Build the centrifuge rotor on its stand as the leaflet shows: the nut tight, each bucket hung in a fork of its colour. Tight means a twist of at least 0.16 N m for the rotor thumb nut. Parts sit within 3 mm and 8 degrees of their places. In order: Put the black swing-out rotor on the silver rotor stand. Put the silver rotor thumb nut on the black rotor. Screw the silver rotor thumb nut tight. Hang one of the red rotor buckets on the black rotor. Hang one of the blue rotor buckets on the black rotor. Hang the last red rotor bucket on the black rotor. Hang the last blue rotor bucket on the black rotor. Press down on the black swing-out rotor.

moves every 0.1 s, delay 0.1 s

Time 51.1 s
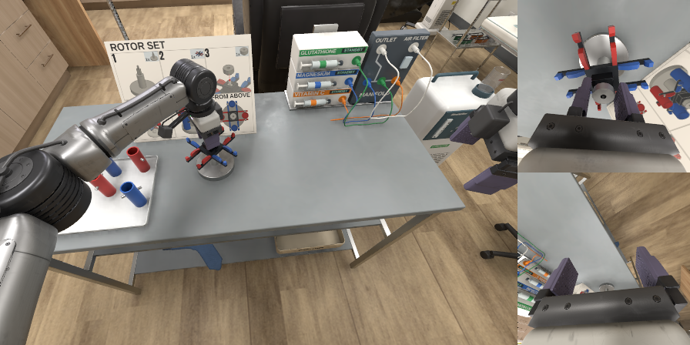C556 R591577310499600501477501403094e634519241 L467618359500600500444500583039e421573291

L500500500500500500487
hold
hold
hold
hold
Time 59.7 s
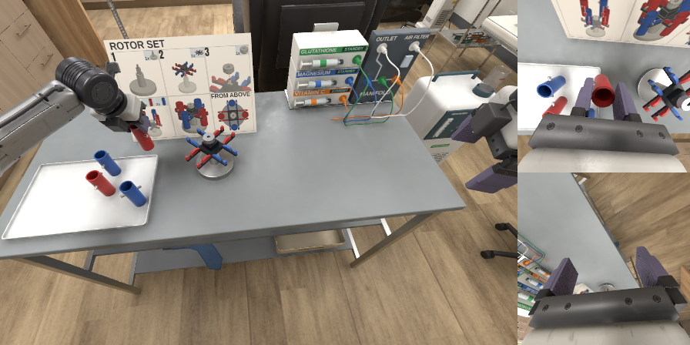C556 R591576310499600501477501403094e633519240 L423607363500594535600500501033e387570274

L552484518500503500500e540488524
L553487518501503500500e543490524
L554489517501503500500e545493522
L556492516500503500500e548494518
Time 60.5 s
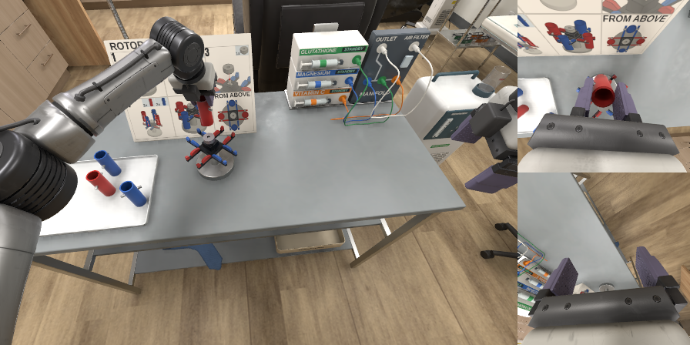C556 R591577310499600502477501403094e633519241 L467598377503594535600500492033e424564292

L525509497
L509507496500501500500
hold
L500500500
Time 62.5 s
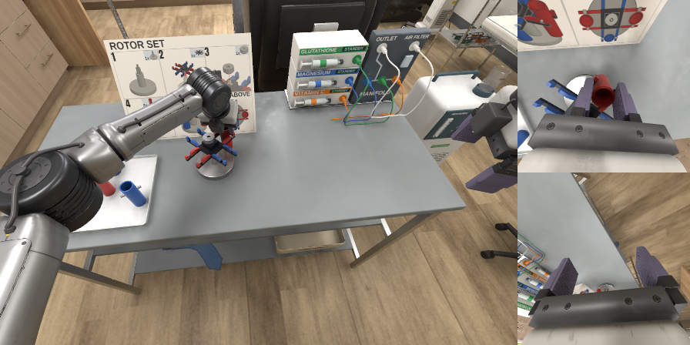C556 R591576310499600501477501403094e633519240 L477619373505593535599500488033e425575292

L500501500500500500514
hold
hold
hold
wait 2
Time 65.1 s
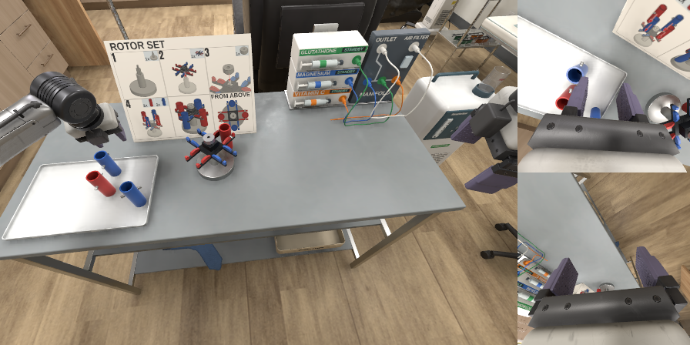C556 R591577310499600502477501403094e633519240 L401613354485593532590500543047e377570265

L475512485500493500500
L489509491
L496505495501498500500
hold
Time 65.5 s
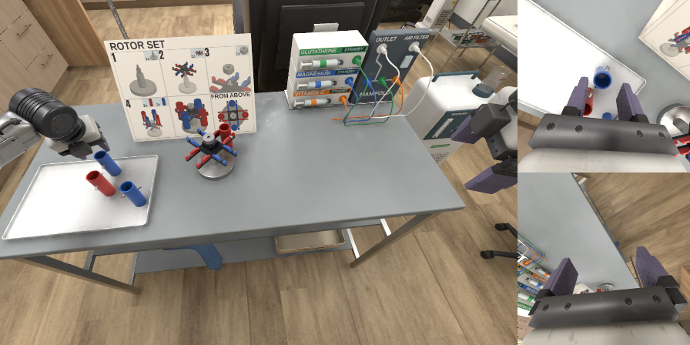C556 R591577310499600501477501403094e633519240 L392617349482593531587500550047e371572258

L500501499
hold
hold
L497512505499495500500
L495523508499491500500
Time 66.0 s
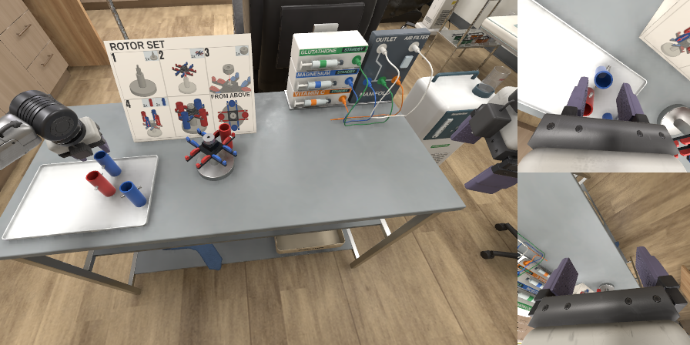C556 R591577310499600501477501403094e633519240 L392618348482593531586500551047e371573258

L495525508500493500500
L497518506
L497510503
hold
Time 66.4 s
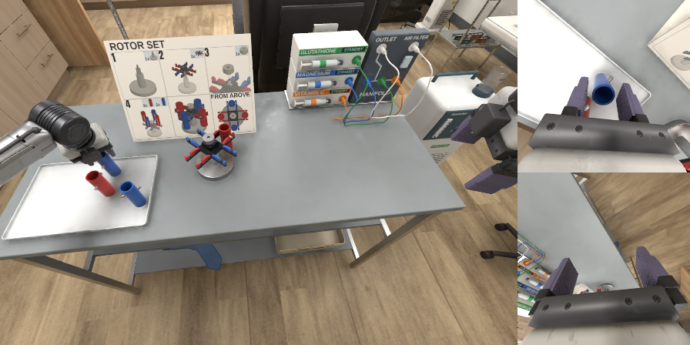C556 R591577310499600501477501403094e633519240 L390627351479593529582500558047e373576260

hold
hold
L500500499500500500481
hold
hold
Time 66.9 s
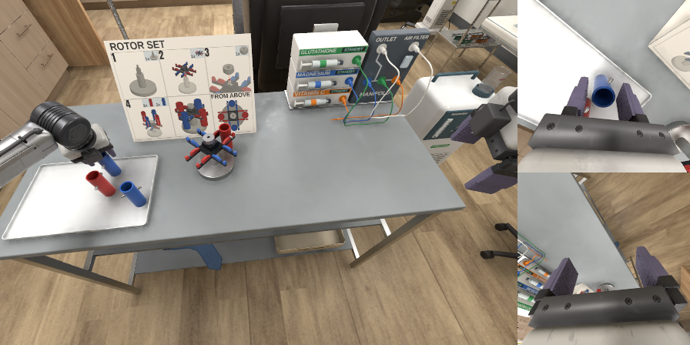C556 R591577310499600501477501403094e633519240 L389627352479593529582500557047e373577261

hold
hold
hold
hold
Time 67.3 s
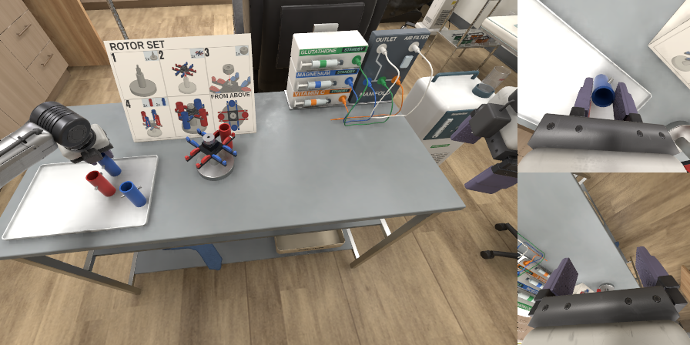C556 R591577310499600502477501403094e633519240 L389627351479593530582500557034e373577260

hold
L500499500500500500494
L500491500
L501482501
L506475503500503500500e501487502
L515472506499507500500
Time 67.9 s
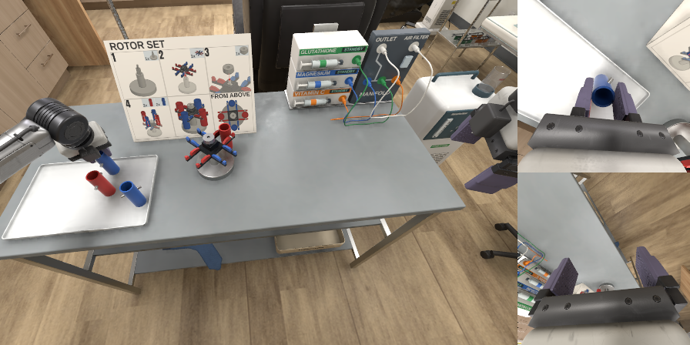C556 R591577310499600501477501403094e633519240 L390624351479593529582500558033e373576261

L529471510499512500500
L542473514498515499500
L549476517499517499500
L552478518499518499500
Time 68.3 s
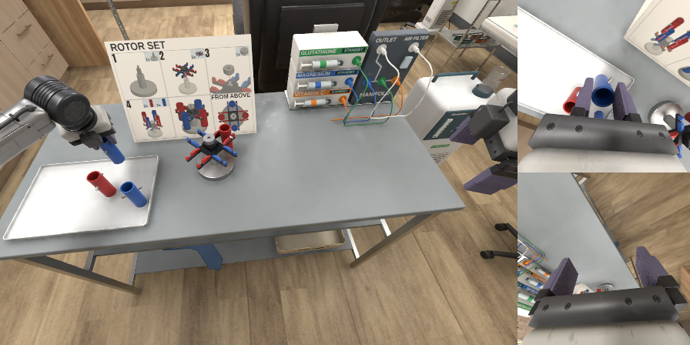C556 R591577310499600501477501403094e634519241 L400613355484594531589500545033e377571265

L553480518500518500500e527490523
L554481518500518500500e530490524
L554483519501519500500e532491524
L555486519501519499500e534493523
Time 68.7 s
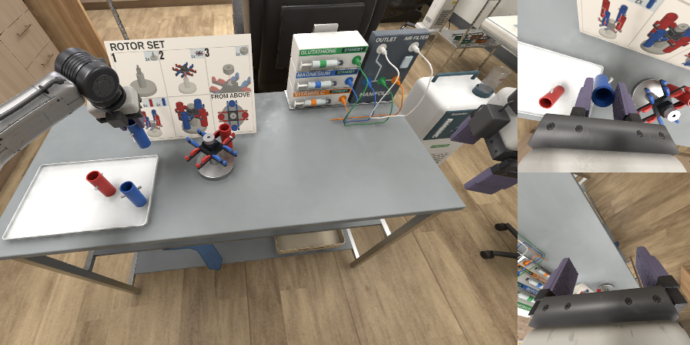C556 R591577310499600501477501403094e633519240 L422604363493594533598500520033e388567275

L556489519502518499500
L553494517502517500500
L541500513502514500500
L526506508501509500500
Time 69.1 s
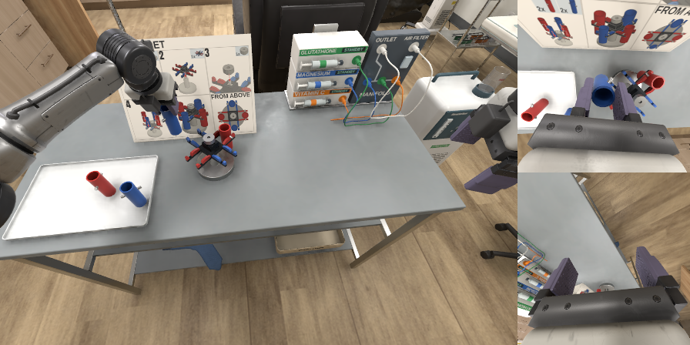C556 R591577310499600501477501403094e633519240 L444599371502594535600500494033e402566284

L510506504500504500500
L503502501
hold
hold
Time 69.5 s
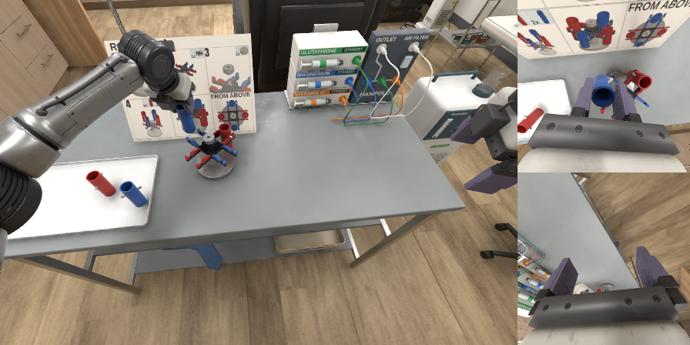C556 R591577310499600501477501403094e633519240 L451601373505593535599500486033e408567287

L500507499
L501515498
L504522496500500501500
L507524494
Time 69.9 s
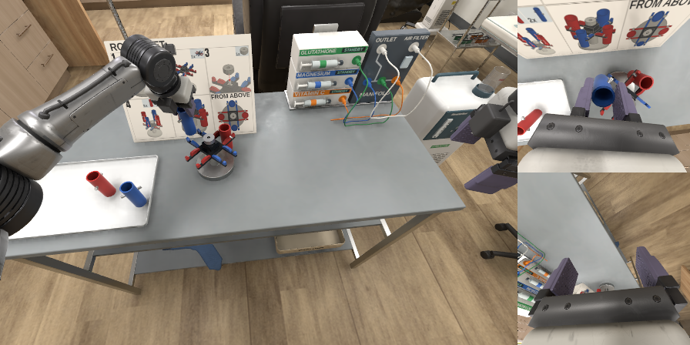C556 R591577310499600502477501403094e633519240 L451604373505593535599500486033e407568287

L509525494e498510498
L508524494e498510498
L505521496e499507499
L502517498
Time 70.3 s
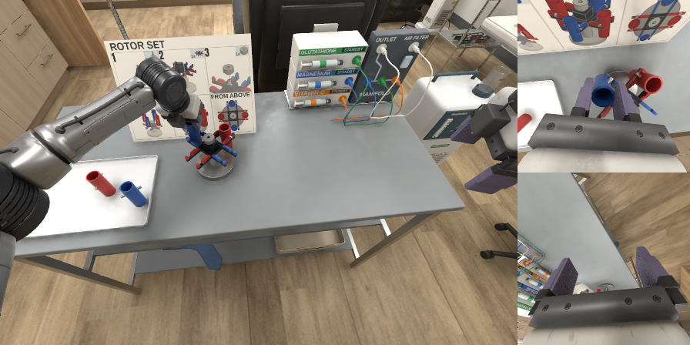C556 R591577310499600501477501403094e633519240 L454614371504593535599501486033e407573286

L500512500
L500508500
hold
L500502500
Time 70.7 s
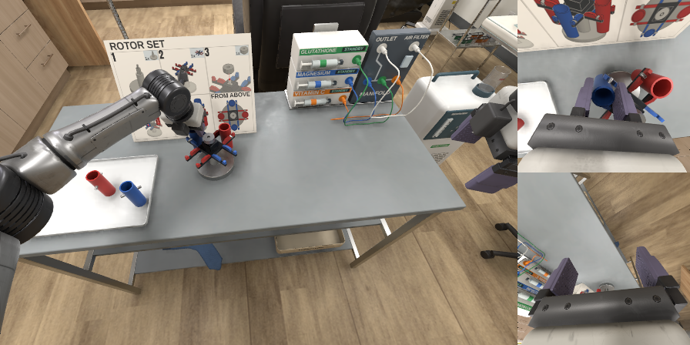C556 R591576310499600501477501403094e633519240 L455619370505593535599500486033e407575286

hold
hold
L500500500500500500514
L500501500
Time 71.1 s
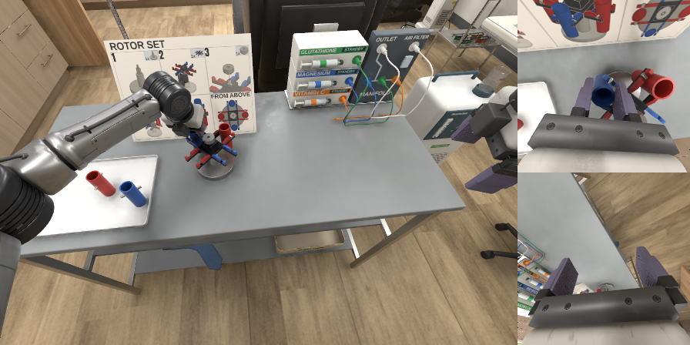C556 R591577310499600502477501403094e633519240 L455620370505593535599501486033e407575286

hold
hold
hold
hold
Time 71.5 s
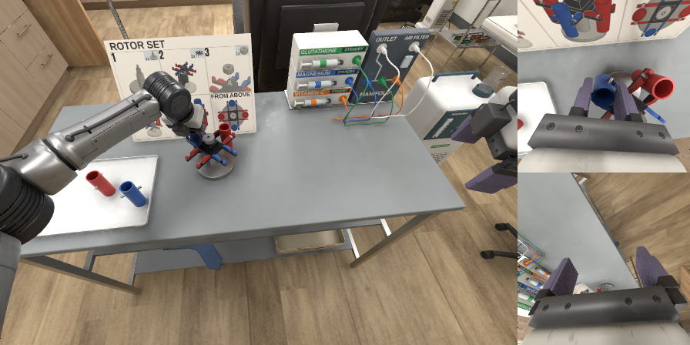C556 R591577310499600502477501403094e633519240 L455620370505593535599501486040e407575286

hold
L500494501
L500486501
L497479500
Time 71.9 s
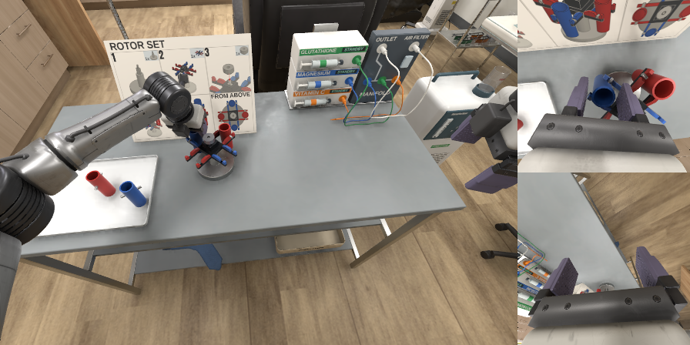C556 R591577310499600501477501403094e633519240 L455619370504593535599501486047e407575286

L491477496
L479480489
L466486481
L457493475499500500500
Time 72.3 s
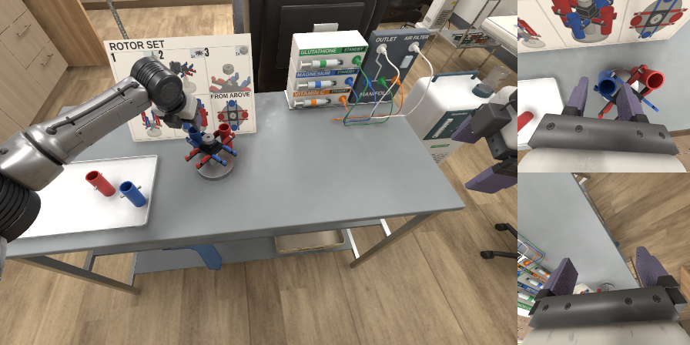C556 R591576310499600502477501403094e633519240 L451611368505593536599501486047e403571284

L455496473e458497473
L455499473e460498471
L455500473499500500500e462499469
L455502472e464501467
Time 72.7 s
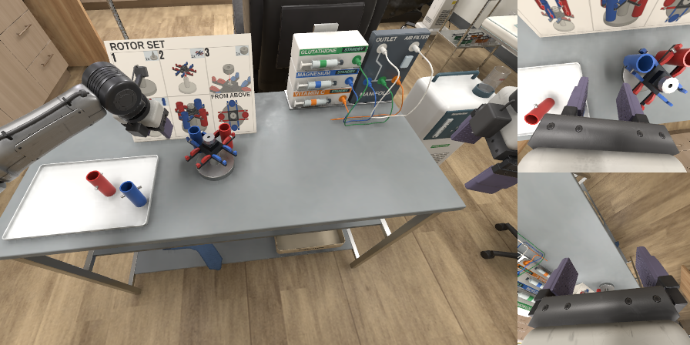C556 R591577310499600502477501403094e634519240 L433609358505594535599501486047e386570273

L455503472499500500500e467500467
L455505472498500500500
L456506473
L456508473
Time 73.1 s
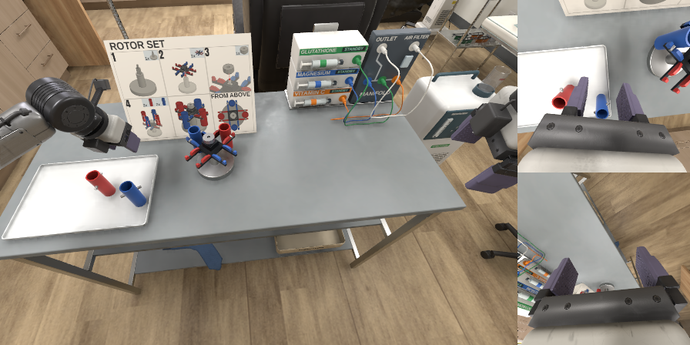C556 R591576310499600502477501403094e633519240 L415609346505594534599500486047e372570259

L456511473
L462512477499500500500
L472513483
L484511490
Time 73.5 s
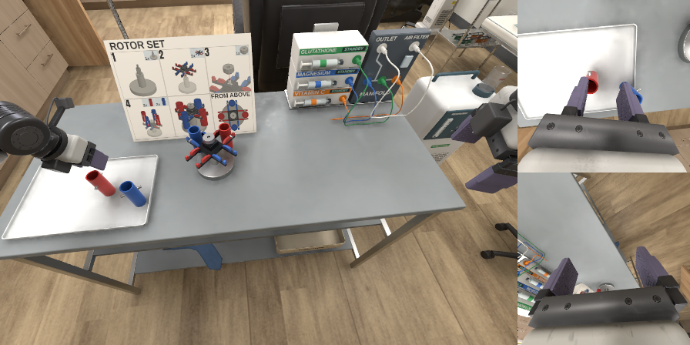C556 R591576310499600501477501403094e634519240 L397614335505594533599500486047e363572245

L492509495
hold
hold
L500500501
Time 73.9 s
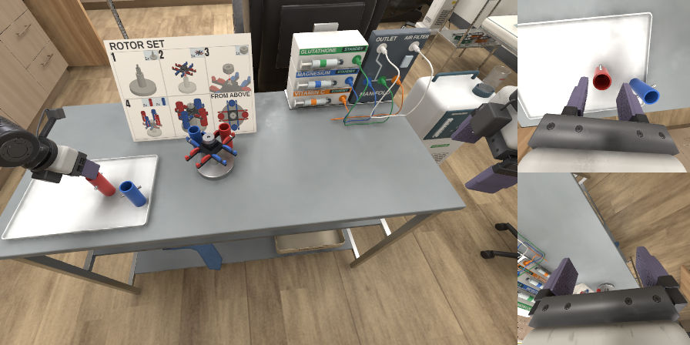C556 R591576310499600501477501403094e633519240 L393617332505595532599500486047e361573241

hold
hold
L500508502
L500519505
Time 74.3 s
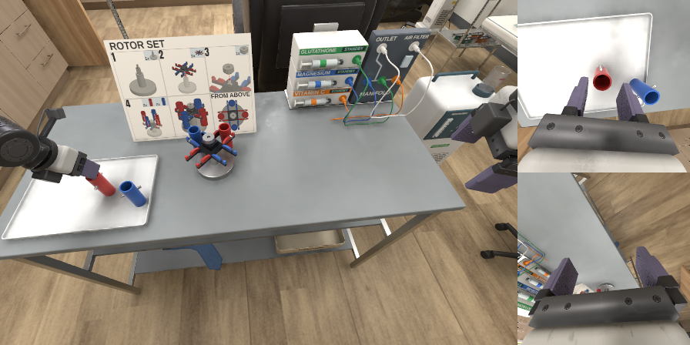C556 R591576310499600501477501403094e633519240 L393617332505594532599500486047e361573241

L500525507
L501521506
L500513504
Le501499502
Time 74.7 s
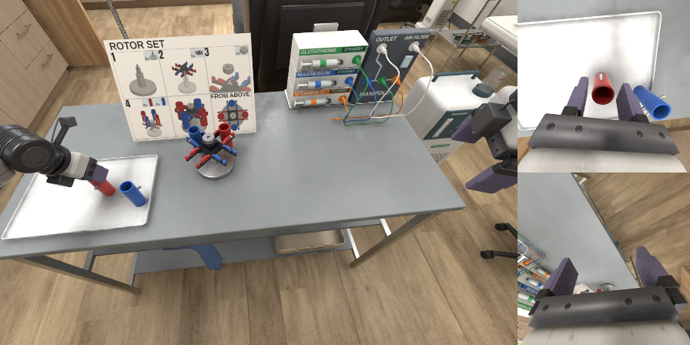C556 R591576310499600501477501403094e633519240 L393626334505595532599500486047e362576243

hold
hold
L500501500500500500481
L500500500
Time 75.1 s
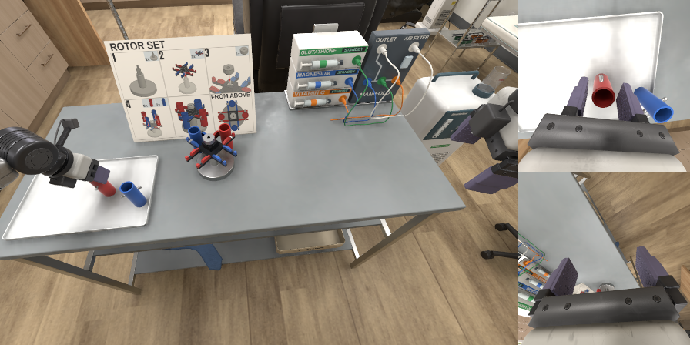C556 R591577310499600502477501403094e633519240 L393627335505595532599500486047e362576244

hold
hold
hold
hold
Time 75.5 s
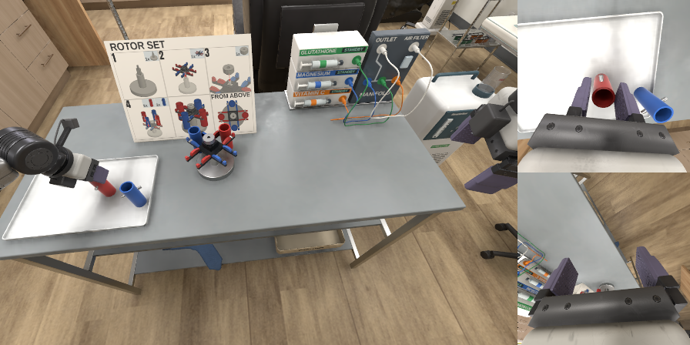C556 R591577310499600501477501403094e633519240 L393627335505594532599500486035e362576244

hold
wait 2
L500495500
L500486500
L504477503499498500500
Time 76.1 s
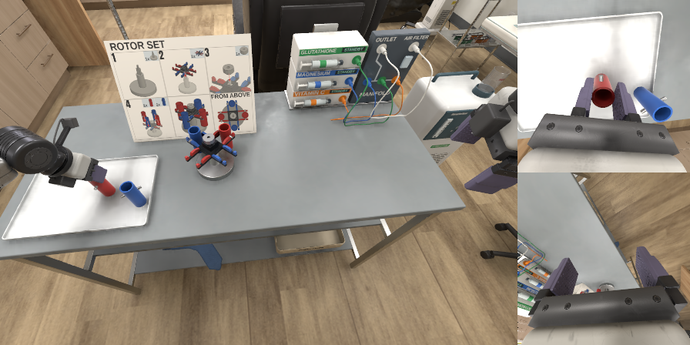C556 R591577310499600501477501403094e633519240 L393626335505595532599500486033e362576244

L509473507499494500500
L522472512499489500500
L535473514499485500500
L546474514499482500500e521488533
